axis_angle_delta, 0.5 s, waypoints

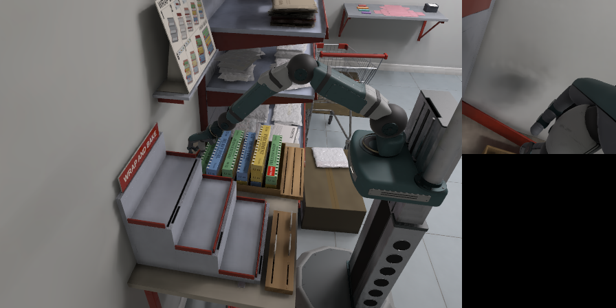R 768 -34 987, 15 15 -98, 95 -30 10, 5, tips 15 32 124, 15 61 125, 6 44 75. Base. Camera 407 986 1845, 15 -77 -62, -98 -19 -1

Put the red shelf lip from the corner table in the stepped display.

position: 6.1 -4.7 -7.4; rotation: -0.94 0.33 0.05 3.1; gripper: 0.6; thumb: 0.0 -0.1 0.0; index: 0.0 0.1 0.0; middle: 0.0 0.0 0.0
base: 0.0 0.0 0.0
